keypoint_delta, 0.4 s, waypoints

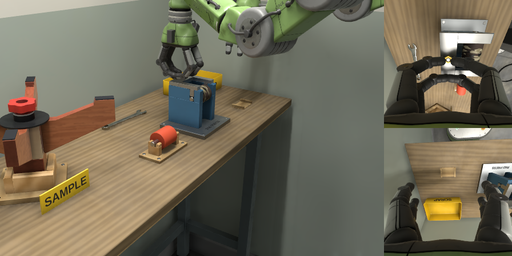R 167 260 1236, 0 100 0, -52 0 -85, 126, tips 18 -74 147, 18 74 147, -18 74 147, -18 -74 147. L -25 317 1072, 0 100 0, 86 0 -52, 7, tips 19 11 130, 18 -12 131, -18 -5 129, -18 6 129. Base. Camera 447, 1 39 92, 100 -3 0

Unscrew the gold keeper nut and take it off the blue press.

R500500500 L505502498495499507504499493t500497499i500506498m500504498r500496498 B500500500
